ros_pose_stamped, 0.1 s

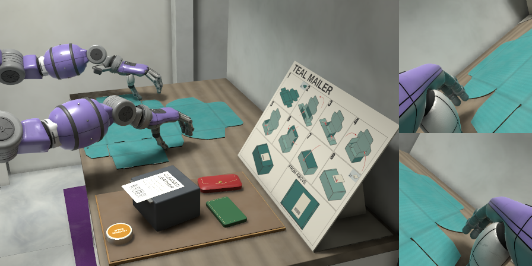R 744 -160 30, 38 13 -91, 87 29 40, 59, tips 14 12 125, 21 86 126, 4 86 125, -12 86 122. L 747 210 29, 38 -13 -91, -86 30 -41, 60, tips 13 -11 124, 21 -86 126, 4 -86 125, -12 -86 122. Base. Camera 451 -1327 633, 27 86 -44, 95 -30 0
right_pose: {position: {x: 0.7443, y: -0.1598, z: 0.0295}, orientation: {x: 0.570, y: 0.795, z: 0.169, w: 0.120}}
right_gripper: {position: 0.0590}
right_thumb: {thumb_x: 0.0142, thumb_y: 0.0117, thumb_z: 0.1247}
right_index: {index_x: 0.0210, index_y: 0.0855, index_z: 0.1257}
right_middle: {middle_x: 0.0040, middle_y: 0.0858, middle_z: 0.1253}
right_ring: {ring_x: -0.0124, ring_y: 0.0863, ring_z: 0.1217}
left_pose: {position: {x: 0.7466, y: 0.2103, z: 0.0295}, orientation: {x: -0.569, y: 0.796, z: -0.169, w: 0.121}}
left_gripper: {position: 0.0600}
left_thumb: {thumb_x: 0.0126, thumb_y: -0.0106, thumb_z: 0.1240}
left_index: {index_x: 0.0210, index_y: -0.0857, index_z: 0.1257}
left_middle: {middle_x: 0.0041, middle_y: -0.0856, middle_z: 0.1251}
left_ring: {ring_x: -0.0124, ring_y: -0.0865, ring_z: 0.1216}
base: {forward: 0.0000, left: 0.0000, turn_left: 0.000}

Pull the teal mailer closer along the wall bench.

right_pose: {position: {x: 0.7134, y: -0.1631, z: 0.0275}, orientation: {x: 0.524, y: 0.826, z: 0.175, w: 0.110}}
right_gripper: {position: 0.0632}
right_thumb: {thumb_x: 0.0143, thumb_y: 0.0078, thumb_z: 0.1250}
right_index: {index_x: 0.0210, index_y: 0.0862, index_z: 0.1256}
right_middle: {middle_x: 0.0040, middle_y: 0.0863, middle_z: 0.1253}
right_ring: {ring_x: -0.0125, ring_y: 0.0862, ring_z: 0.1217}
left_pose: {position: {x: 0.7193, y: 0.2002, z: 0.0265}, orientation: {x: -0.516, y: 0.831, z: -0.176, w: 0.109}}
left_gripper: {position: 0.0626}
left_thumb: {thumb_x: 0.0146, thumb_y: -0.0076, thumb_z: 0.1250}
left_middle: {middle_x: 0.0041, middle_y: -0.0861, middle_z: 0.1252}
left_ring: {ring_x: -0.0124, ring_y: -0.0863, ring_z: 0.1216}
base: {forward: 0.0001, left: 0.0000, turn_left: 0.000}
